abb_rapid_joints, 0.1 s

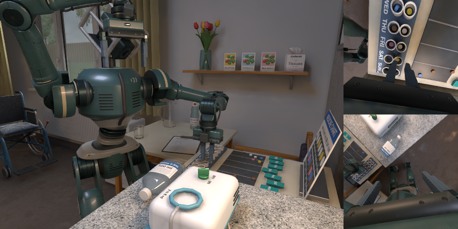R joints 152 20 -110 87 -33 99 -119, 346 -63 1284, 0 0 -100, 0 -100 0, 110. L joints 60 61 -65 122 77 -96 -8, 378 254 912, 1 0 -100, 90 44 1, 22. Torso joints 391. Base. Camera 999 -333 1287, -81 54 -23, 56 83 0
T_ROB_R: MoveAbsJ [152.2,19.6,-110.3,86.8,-33.2,99.3,-118.9], vmax, fine, tool0;
T_ROB_R: g_MoveTo 110.0;
T_ROB_L: MoveAbsJ [60.2,61.5,-64.6,121.9,77.4,-96.1,-7.5], vmax, fine, tool0;
T_ROB_L: g_MoveTo 21.7;
Set_torso [391.1];
Set_base [0.0,0.0,0.0];

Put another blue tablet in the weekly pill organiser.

T_ROB_L: MoveAbsJ [62.0,57.6,-64.4,115.2,77.2,-97.3,-10.7], vmax, fine, tool0;
Set_base [-0.2,0.0,0.0];
